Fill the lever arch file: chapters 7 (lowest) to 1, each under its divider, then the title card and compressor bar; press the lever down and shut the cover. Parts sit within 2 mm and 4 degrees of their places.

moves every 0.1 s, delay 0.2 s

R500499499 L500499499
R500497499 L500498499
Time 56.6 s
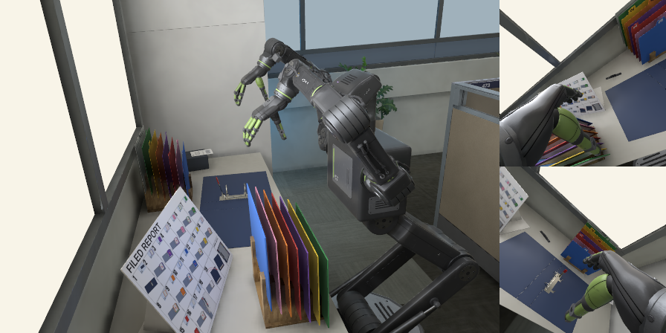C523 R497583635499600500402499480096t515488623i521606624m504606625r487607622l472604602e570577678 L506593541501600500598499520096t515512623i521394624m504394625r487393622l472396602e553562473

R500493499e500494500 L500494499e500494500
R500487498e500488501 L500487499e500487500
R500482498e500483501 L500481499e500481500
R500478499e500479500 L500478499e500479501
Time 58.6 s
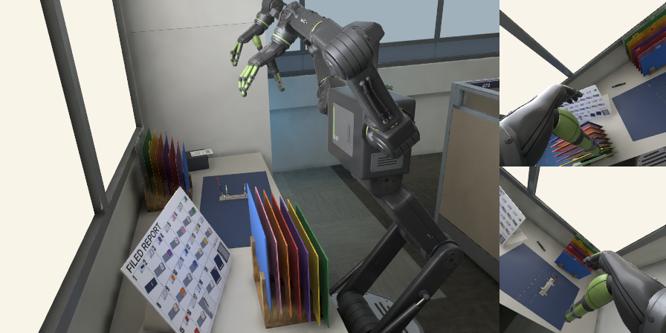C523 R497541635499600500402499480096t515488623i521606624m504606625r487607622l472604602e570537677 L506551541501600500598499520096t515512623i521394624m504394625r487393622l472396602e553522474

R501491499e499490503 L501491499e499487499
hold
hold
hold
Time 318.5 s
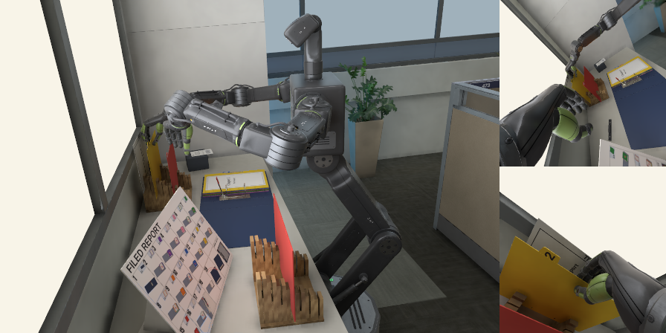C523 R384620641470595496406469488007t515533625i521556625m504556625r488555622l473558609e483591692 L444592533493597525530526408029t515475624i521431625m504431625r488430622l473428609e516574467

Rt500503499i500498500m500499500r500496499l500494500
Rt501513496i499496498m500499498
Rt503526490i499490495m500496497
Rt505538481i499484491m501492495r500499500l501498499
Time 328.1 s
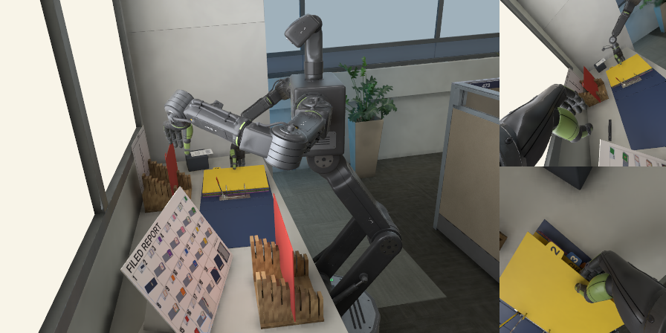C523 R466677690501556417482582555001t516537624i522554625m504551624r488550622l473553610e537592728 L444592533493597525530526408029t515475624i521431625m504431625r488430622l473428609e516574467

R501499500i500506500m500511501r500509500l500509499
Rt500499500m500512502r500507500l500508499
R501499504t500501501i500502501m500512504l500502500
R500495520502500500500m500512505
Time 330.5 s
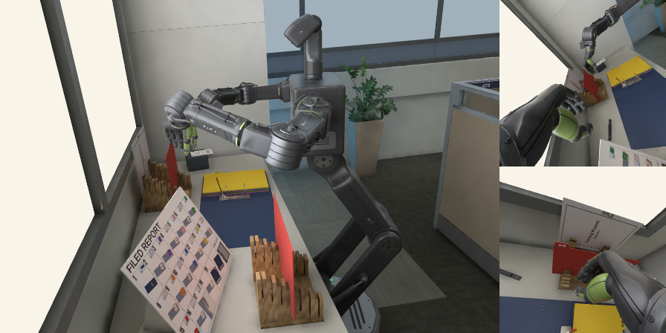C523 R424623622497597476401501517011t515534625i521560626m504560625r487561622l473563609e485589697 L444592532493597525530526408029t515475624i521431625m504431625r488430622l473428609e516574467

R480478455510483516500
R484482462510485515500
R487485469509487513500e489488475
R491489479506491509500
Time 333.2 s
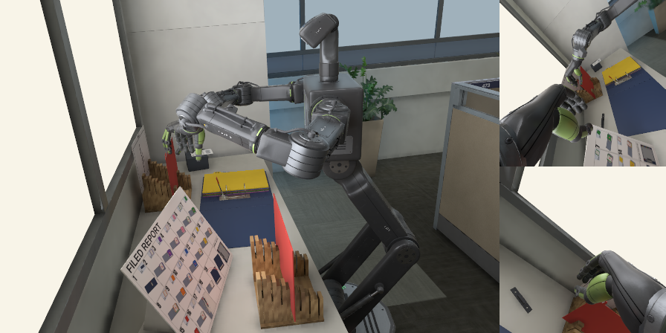C523 R427611578471595494407470481011t515534625i521560626m504560625r487561622l473563609e490582659 L459592513493597525528526408029t515475624i521431625m504431625r488430622l473428609e529574449

R502499500 B461546495
B459549494
B457552494
B455553494
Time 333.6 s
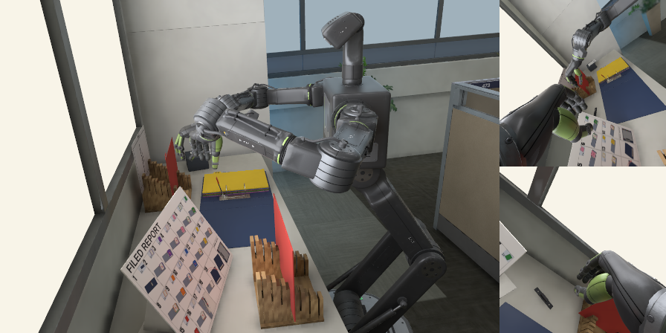C523 R443611559471595494406470482011t515534625i521560626m504560625r487561622l473563609e507582639 L474592494493597525526526407029t515475624i521431625m504431625r488430622l473428609e543574429

B454555494
B453556493
B452556493
B453556493
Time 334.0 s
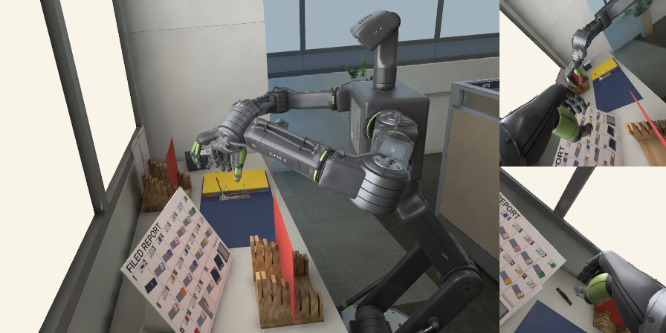C523 R459611539471595495406470484011t515534625i521560626m504560625r487561622l473563609e526582616 L489592473494597525525526407029t515475624i521431625m504431625r488430622l473428609e558574404

B453556494
B454554494
B456553494
B458551494
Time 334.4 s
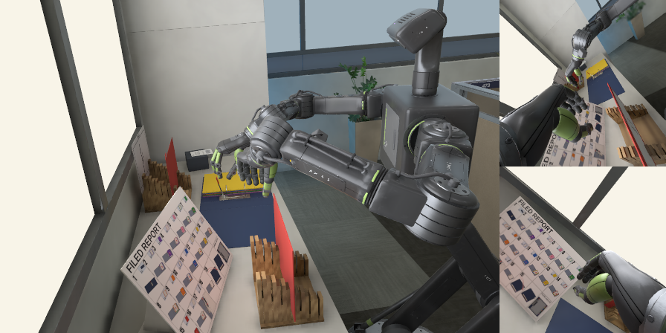C523 R477611516470595496406470486011t515534625i521560626m504560625r487561622l473563609e546582591 L506592450494597525523526406029t515475624i521431625m504431625r488430622l473428609e573574380

B459548494
B461545494
B464543495
B468539496
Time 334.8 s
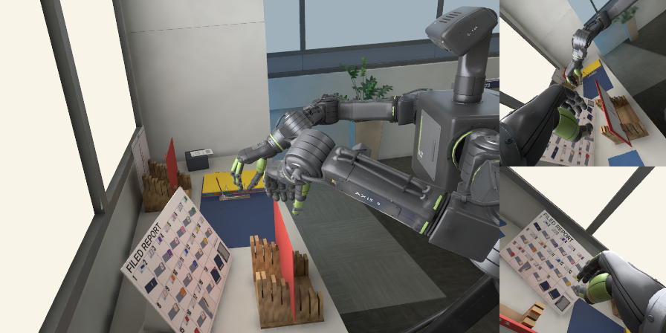C523 R492611495470595496405470487011t515534625i521560626m504560625r487561622l473563609e563582570 L520592429495597526521526406029t515475624i521431625m504431625r488430622l473428609e586574358

B471535496
B474530496
B478526497
B482521497
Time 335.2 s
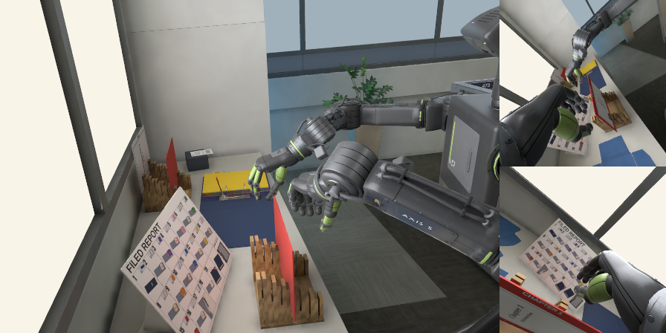C523 R504611478470595497405470489011t515534625i521560626m504560625r487561622l473563609e575582554 L531592412495597526520526406029t515475624i521431625m504431625r488430622l473428609e595574341

B486516498
B491511499
B496506500
hold
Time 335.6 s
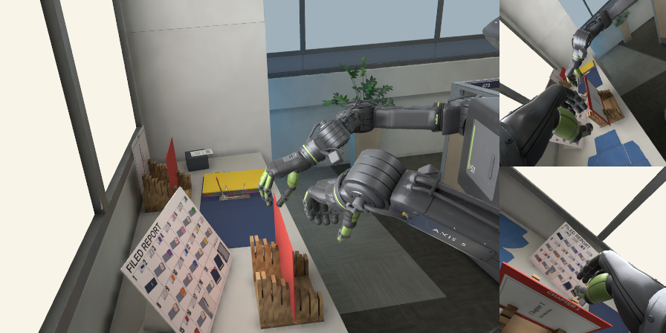C523 R509611472470595497405470489011t515534625i521560626m504560625r487561622l473563609e581582546 L535592406495597526520526405029t515475624i521431625m504431625r488430622l473428609e600574333

hold
hold
hold
hold
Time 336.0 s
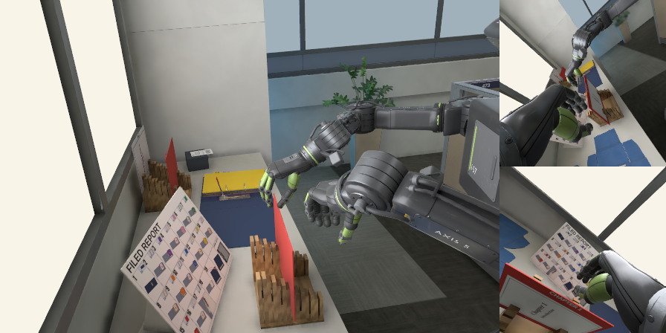C523 R508611473470595496405470489011t515534625i521560626m504560625r487561622l473563609e581582546 L535592406495597525520526405029t515475624i521431625m504431625r488430622l473428609e600574333

hold
hold
hold
hold
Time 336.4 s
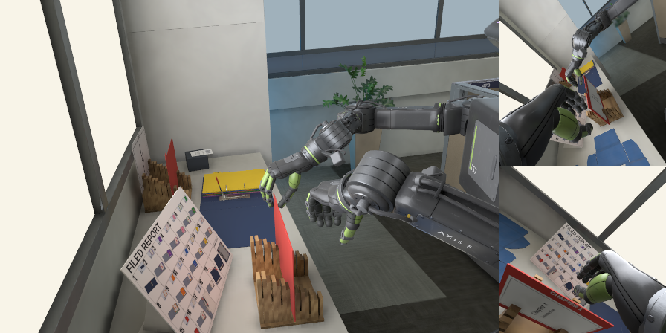C523 R509611472470595497405470489011t515534625i521560626m504560625r487561622l473563609e581582545 L535592405495597526520526405029t515475624i521431625m504431625r488430622l473428609e600574333

hold
R504506502
R506514504500501501500
R506518505
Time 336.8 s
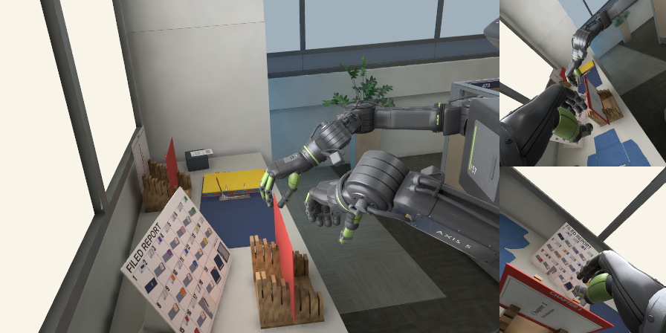C523 R509613473470595497405470489011t515534625i521560626m504560625r487561622l473563609e581583546 L535592405495597526520526405029t515475624i521431625m504431625r488430622l473428609e600574333

R505517505500501501500
R504515504
R503513501
R502512500
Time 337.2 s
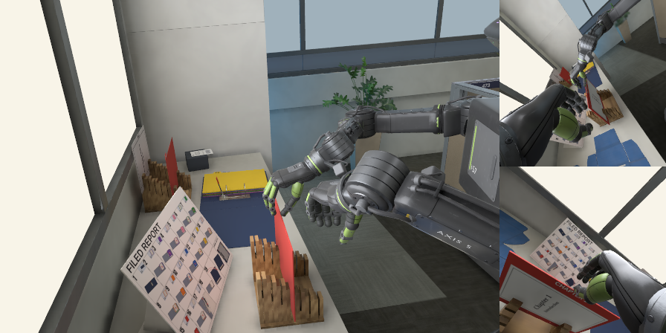C523 R511620474469595497405469491011t515534625i521560626m504560625r487561622l473563609e582588547 L535592405495597526520526405029t515475624i521431625m504431625r488430622l473428609e600574333

R501512500
R501511501
R501509501t500503500i500494500m500495500r500495500l500495500
R501506501t500501500
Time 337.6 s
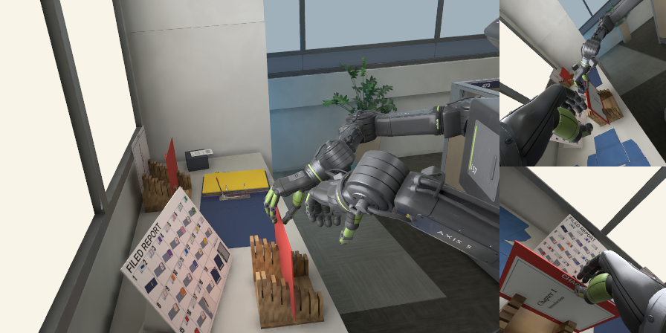C523 R511626474469595497405469490011t515534625i521560626m504560625r487561622l473563609e583591547 L535592405495597526520526405029t515475624i521431625m504431625r488430622l473428609e600574333

Ri500493500m500495500r500495500l500495500
Ri500494500m500494500r500495500l500495500
R501499501t500506498i500497498m500499499r500493500l500493500
Rt502518494i500492496m500497498e499495500
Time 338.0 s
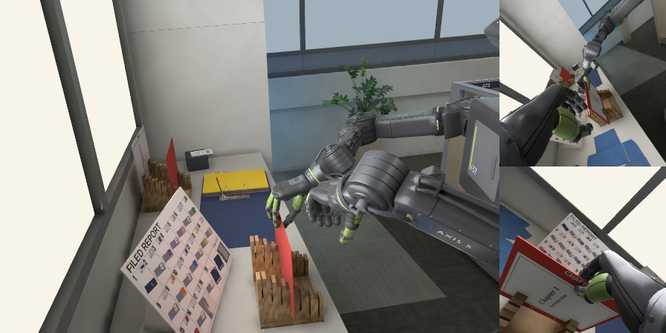C523 R511627474469595497405469491004t515534625i521553626m504554626r487555622l473557609e583592547 L535592405495597526520526405029t515475624i521431625m504431625r488430622l473428609e600574333

Rt504532486i499486493m500495496l500497499
Rt506540478i498481490m500491495r501494497l501496499
Rr502493496
Rt505538479i498480490m501492496r502492496
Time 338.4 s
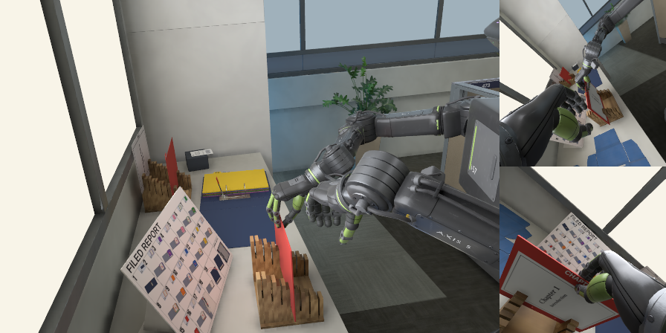C523 R511627474469595497405469490000t515538624i522550625m503551624r487551622l472554610e583591547 L535592405495597526520526405029t515475624i521431625m504431625r488430622l473428609e600574333

Rr501493497l502495498
R501495501i498480489r501494497
R501491501
R500482501500500498500
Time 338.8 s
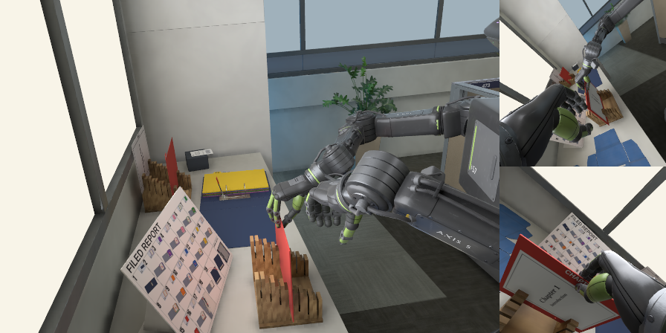C523 R511627474469595497405469490000t515538624i520550625m504551624r488550622l472553609e583591547 L535592405495597526520526405029t515475624i521431625m504431625r488430622l473428609e600574333

R499474501501498495500
R500463501501497492500
R502458503501497490500
R507457508500500488500
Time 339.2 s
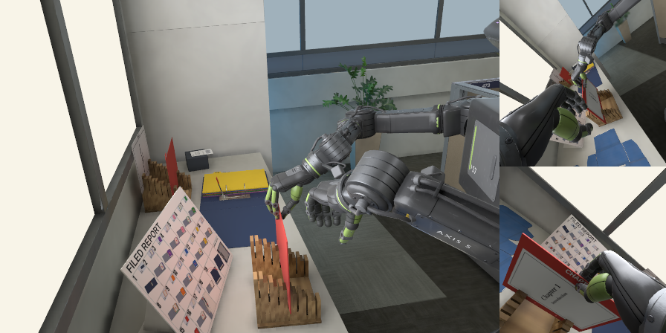C523 R510617474477597497404477487000t515539624i520551625m504551624r488550621l473551609e581584547 L535592405495597526520526405029t515475624i521431625m504431625r488430622l473428609e600574333

R513462515499504486500i499478489l501500500
R521473527496509485500t504536480i499477488r500497499l499501500e506480511
R526485539494514485500
R527496549493517486500
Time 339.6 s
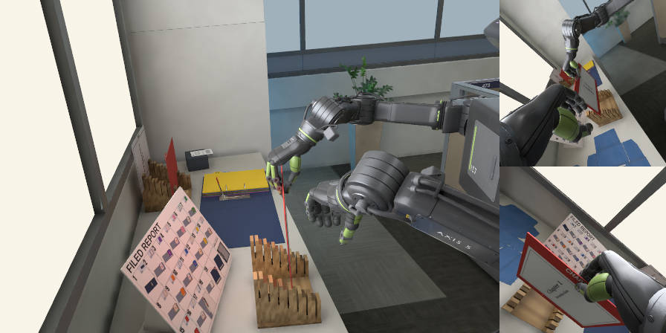C523 R516602480496600495400496492000t516540624i520552625m504550623r488548621l474550608e582574549 L535592405495597526520526405029t515475624i521431625m504431625r488430622l473428609e600574333

R527504556492518487500
R526510558492518487500
R526511559492519487500e531509537
R527511559492519487500e534506536
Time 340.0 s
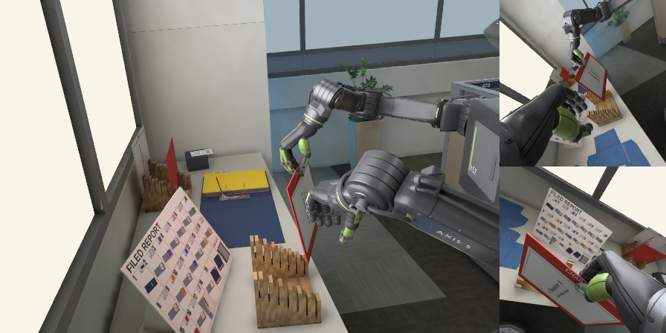C523 R530604504514597480404518520000t516540624i520552625m504550623r488548621l473551608e592576564 L535592406495597526520526405029t515475624i521431625m504431625r488430622l473428609e600574333

R527511560492519487500e537506533
R528513560492519486500e539507530
R527511559492518487500
R527510559492518487500
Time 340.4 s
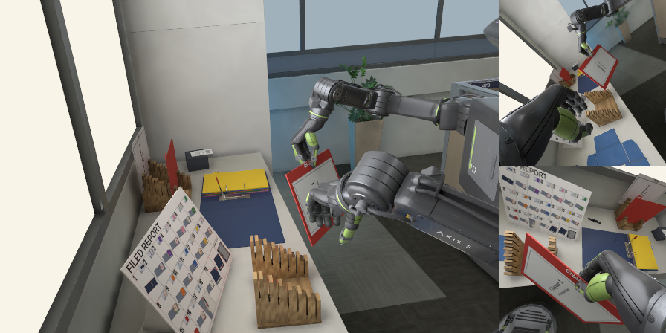C523 R542609529524590462418539542000t516540624i520552625m504550623r488548621l473551608e609579578 L535592405495597526520526405029t515475624i521431625m504431625r488430622l473428609e600574333

R527511559493519487500
R527511558493519487500
R527511557492518488500
R525510551493516489500
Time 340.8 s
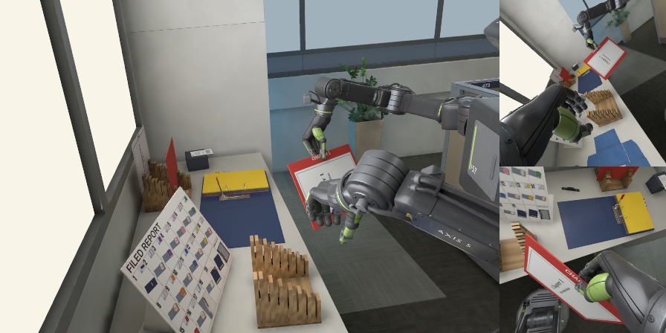C523 R553613550526581447438556555000t516539624i520552625m504550623r488548621l473551608e626581586 L535592406495597525520526405029t515475624i521431625m504431625r488430622l473428609e600574333

R521508543494513490500
R515505530496509493500
R510503519498506496500
R505501508499503498500
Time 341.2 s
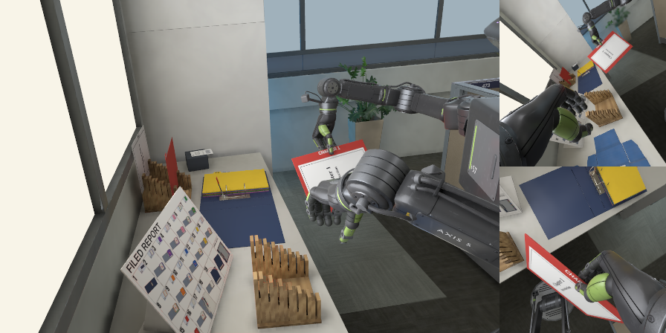C523 R562616569525571434458569559000t516539624i520552625m504550623r488548621l473551608e635581589 L535592406495597525520526405029t515475624i521431625m504431625r488430622l473428609e600574333

R502499502
hold
hold
Rt503536480r500498499
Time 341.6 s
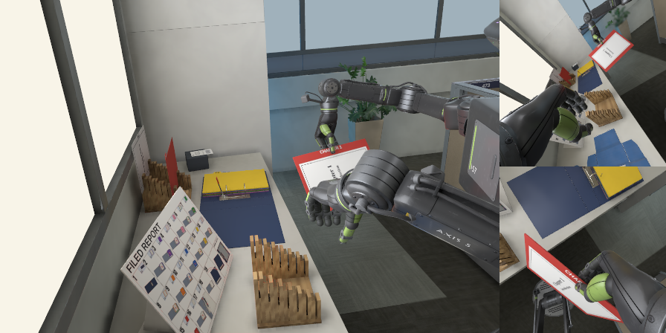C523 R563617571524570433461570559000t516539624i520552625m504550623r488548621l473551608e636581589 L535592406495597525520526405029t515475624i521431625m504431625r488430622l473428609e600574333

hold
hold
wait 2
R501498498
hold
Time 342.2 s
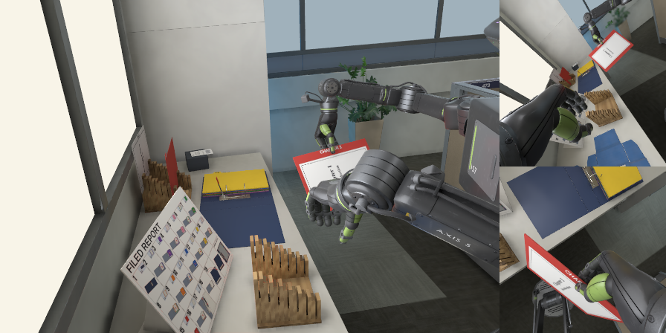C523 R563617571524570433461570560000t516539624i520552625m504550623r487548621l473551608e636581589 L535592406495597525520526405029t515475624i521431625m504431625r488430622l473428609e600574333

hold
hold
B501499500
B504495501
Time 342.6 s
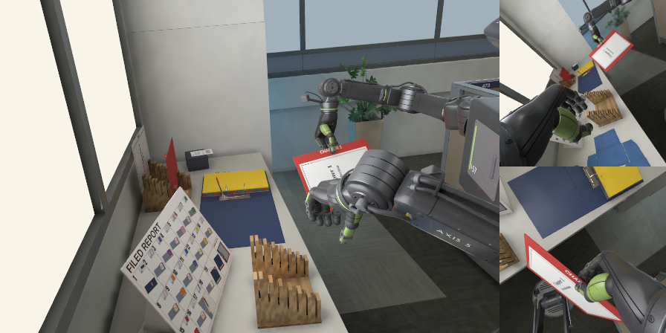C523 R563617570524570433461570559000t516539624i520552625m504550623r487548621l473551608e636581589 L535592406495597525520526405029t515475624i521431625m504431625r488430622l473428609e600574333

B508490502
B512484503
B516479503
B520474504
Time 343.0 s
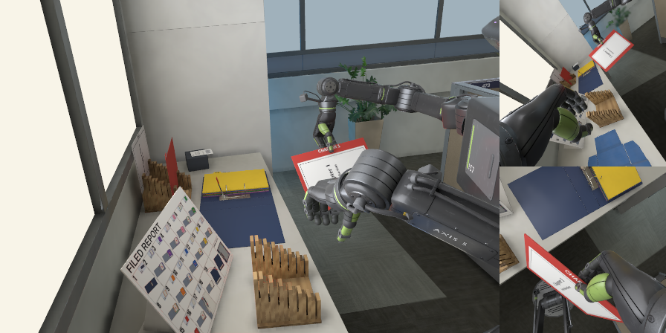C523 R560616573524571433460570560000t516539624i520552625m504550623r487548621l473551608e633581594 L533592408495596526520526406029t515475624i521431625m504431625r488430622l473428609e598574337

Rt502536480r500499500 B524470505
B527465506
B531461507
B534457507
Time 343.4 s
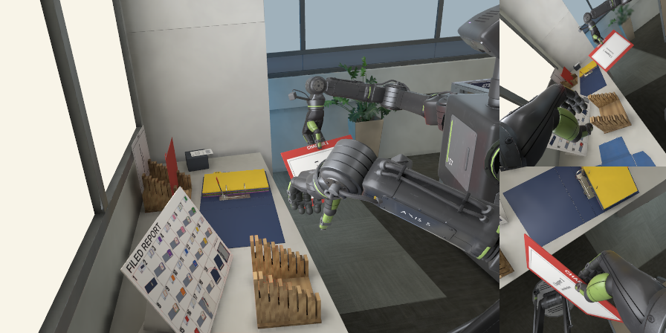C523 R550617587525570434459570559000t515539624i520551625m504550623r487548621l473551608e623581607 L526592421495597525521526406029t515475624i521431625m504431625r488430622l473428609e592574350

Rr501497499 B536454508
B538451508
B541448509
B543445509
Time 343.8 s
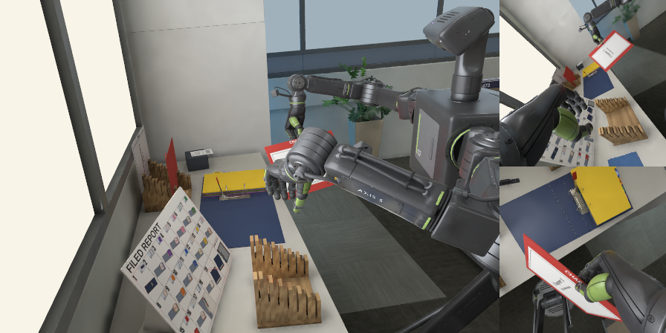C523 R534617606527570434458570558000t515539624i520551625m504550623r487548621l473551608e607581628 L514592440494597525524526406029t515475624i521431625m504431625r488430622l473428609e582574370

B544444509
B545443509
B545443510
B545442510
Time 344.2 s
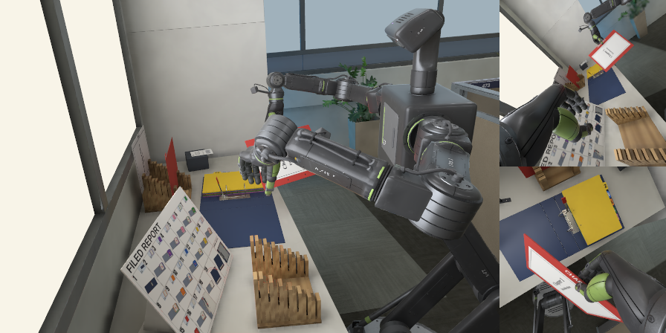C523 R512617632529570435456570556000t515539624i520551625m504550623r488548621l473551608e587581653 L497592466493597525527526407029t515475624i521431625m504431625r488430622l473428609e569574395

B545442510
B545443510
B544445509
B542447509
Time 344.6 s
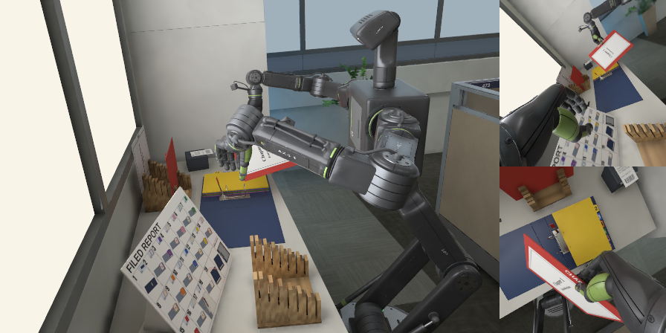C523 R494617653531570436455570555000t515539624i520551625m504550623r488548621l473551608e565581679 L484592486493597525529526408029t515475624i521431625m504431625r488430622l473428609e555574420

B540449509
B538452508
Rt502536480i498477487m500494497 B535455507
B532459507
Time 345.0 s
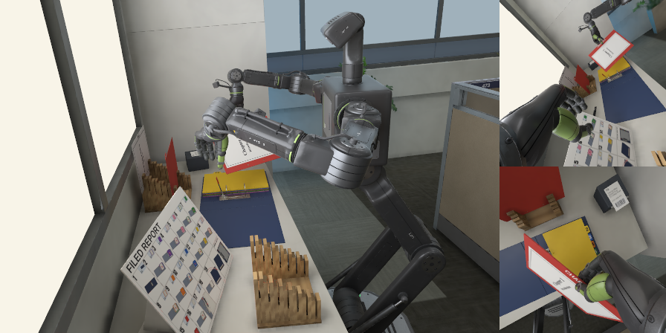C523 R473617675533570437453570554000t515539624i520551625m504550623r488548621l473551608e545581701 L467592509492597524532526409029t515475624i521431625m504431625r488430622l473428609e542574442

B529463506
B526467505
Rt502537479i497479488 B523471505
B519476505
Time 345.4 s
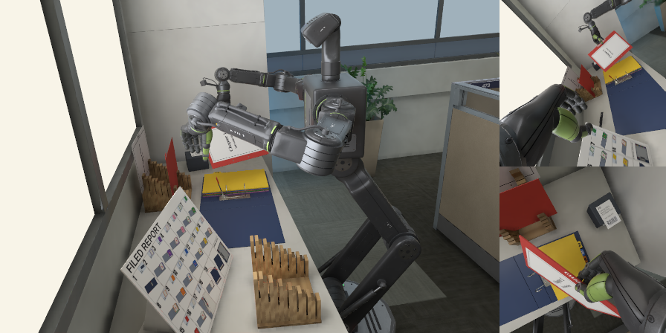C523 R459617689534570437452570553000t515538624i521550624m504550623r487548621l473551608e530581717 L456592522492597524533526409029t515475624i521431625m504431625r488430622l473428609e532574458

B515481503
B510486502
B506492501
hold
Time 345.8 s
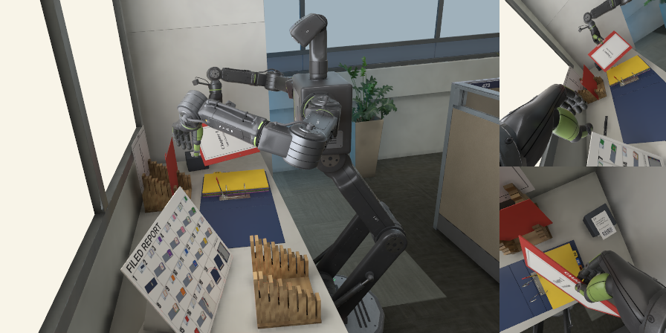C523 R452617695534570438452570553000t515538624i522550624m504550623r487548622l473551608e522581725 L451592529492597524534526410029t515475624i521431625m504431625r488430622l473428609e527574466

hold
hold
hold
hold
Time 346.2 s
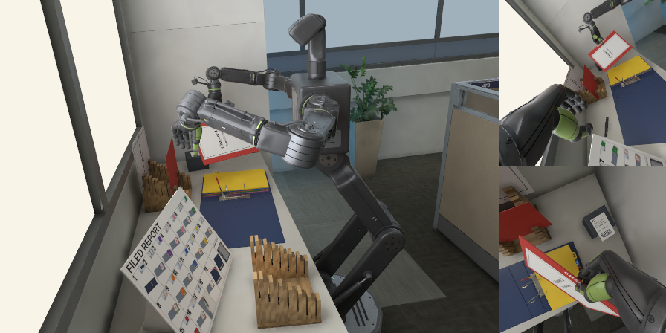C523 R452616695534570438452570553000t515538624i522550624m504550623r487548622l473551608e522581726 L451592528491597524534526410029t515475624i521431625m504431625r488430622l473428609e526574467

R501503501498501499500
R503506500496502499500
R505511500494504498500
R507517500492505497500
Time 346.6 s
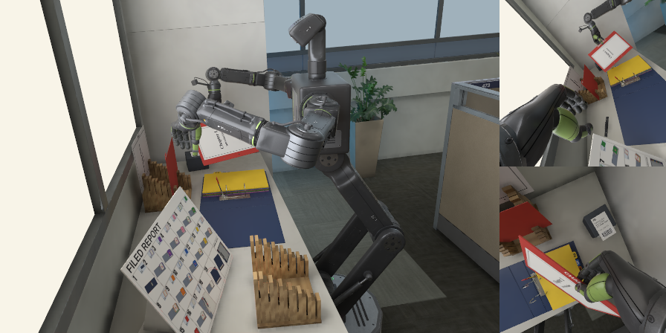C523 R452618696534568435453572551000t515538624i522550624m504550623r487548622l473551608e522582726 L450592529491597524534526410029t515475624i521431625m504431625r488430622l473428609e526574467

R508524500489507496500
R510529500487508494500
R511533500485509494500
R511536500483510494500
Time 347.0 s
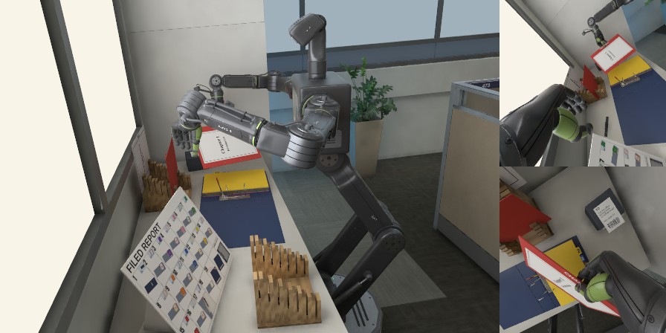C523 R455628695531555423462582544000t515538624i522550624m504550623r487549622l473551608e526584727 L451592529491597524534526410029t515475624i521431625m504431625r488430622l473428609e526574467

R512537500483511493500
R513538499483511493500
R513538499483511493500
R512537499484511494500i497479489m501495498r501496498
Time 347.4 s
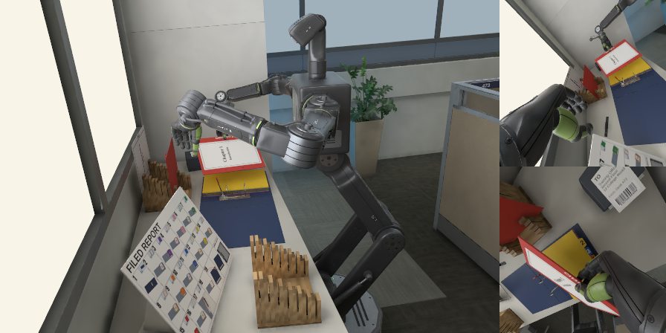C523 R459644694522531407476594526000t515538624i522550624m504550623r487549622l473551608e530588728 L451592529491597524534526410029t515475624i521431625m504431625r488430622l473428609e526574467

R512535498485510494500
R511532498486509494500
R509526498488507495500
R508520498490506497500e495513495
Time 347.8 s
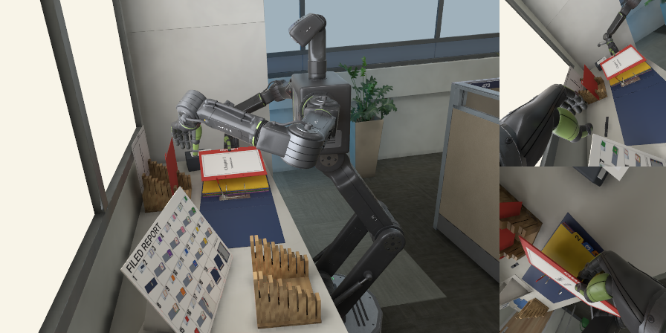C523 R463658693509507401487599506000t515539624i521551625m505550623r488548621l473551608e529596726 L451592529491597524534526410029t515475624i521431625m504431625r488430622l473428609e526574467

R506514498493504498500
R504509499496503498500
hold
R501499499499500500500
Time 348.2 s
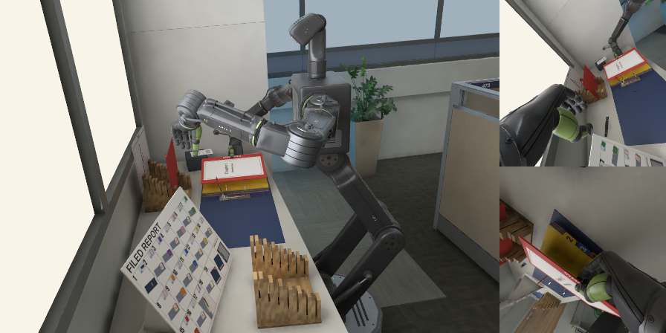C523 R465665693503496400491600496000t515538624i521551625m505550623r488548621l473551608e528601724 L451592529491597524534526410029t515475624i521431625m504431625r488430622l473428609e526574467

R501498499
hold
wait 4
R501500498
R501501497
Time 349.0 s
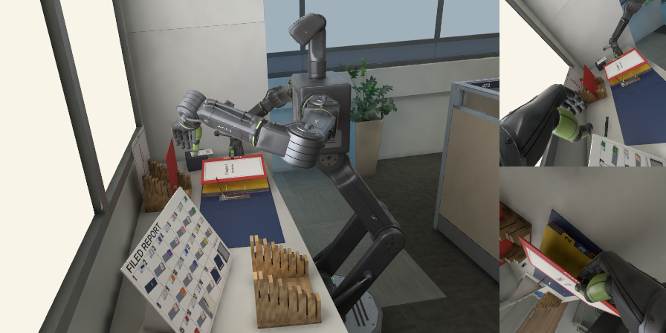C523 R465666693503495400491599495000t515538624i521551625m505550623r488548621l473551608e528601724 L451592529491597524534526410029t515475624i521431625m504431625r488430622l473428609e526574467

R502502495
R503503494
R503504493499500501500
R502504493
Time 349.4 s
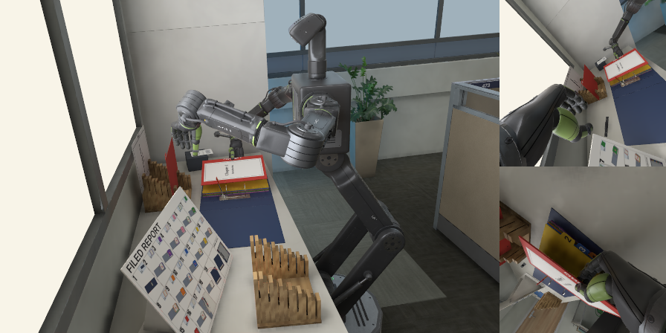C523 R465667691503495400491599495000t515538624i521551625m505550623r488548621l473551608e528601724 L451592529491597524534526410029t515475624i521431625m504431625r488430622l473428609e526574467

R502503494
R501502496
R501504499
R501507501
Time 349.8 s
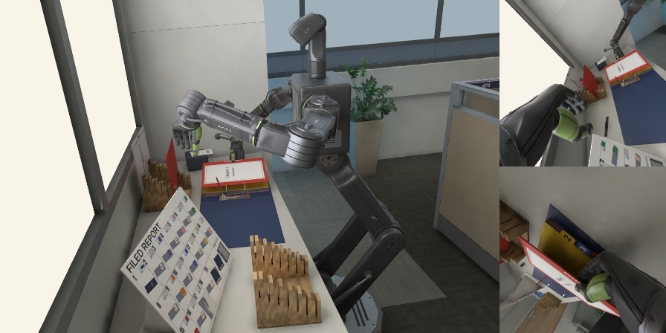C523 R465669689503495400490599494000t515538624i521551625m505550623r488548621l473551608e528602724 L451592529491597524534526410029t515475624i521431625m504431625r488430622l473428609e526574467

R501509501
R501508500500499500500
R501503500505499501500
R501499500510500501500
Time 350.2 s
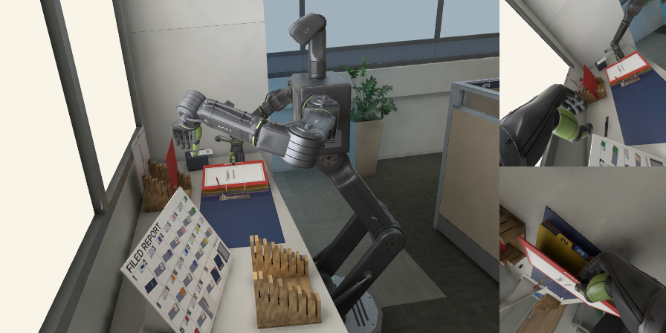C523 R465673689503495400490599495000t515538624i521551625m505550623r488548621l473551608e526605722 L451592529491597524534526410029t515475624i521431625m504431625r488430622l473428609e526574467

R501498500515500501500
R501496500519500501500
R500497500520500501500
R501499500520500501500
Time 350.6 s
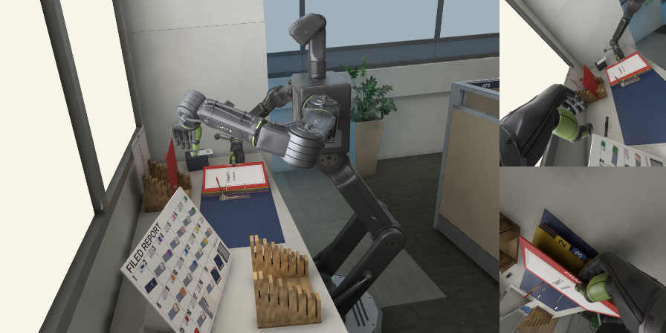C523 R466673689503520402489597520000t515539624i521551625m505550624r488549622l473551608e530598726 L451592529491597524534526410029t515475624i521431625m504431625r488430622l473428609e526574467

R501501499520500501500
R501502498520500501500r501494497
R500502499518500501500
R500501499514501501500t502536480m500493496r501493496l502497499
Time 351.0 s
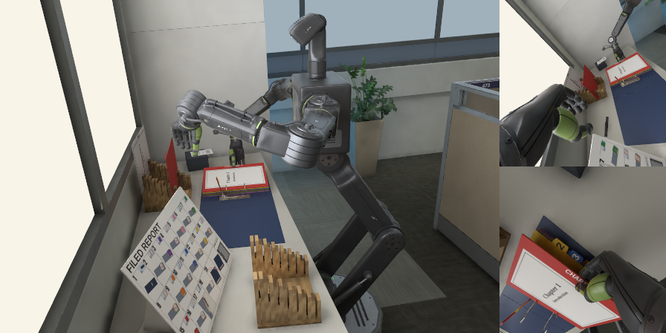C523 R466675689503545411489589544000t515539624i521551625m505551624r487550622l472553609e533592728 L451592529491597524534526410029t515475624i521431625m504431625r488430622l473428609e526574467

R501501499508501500500
R501500500
hold
hold
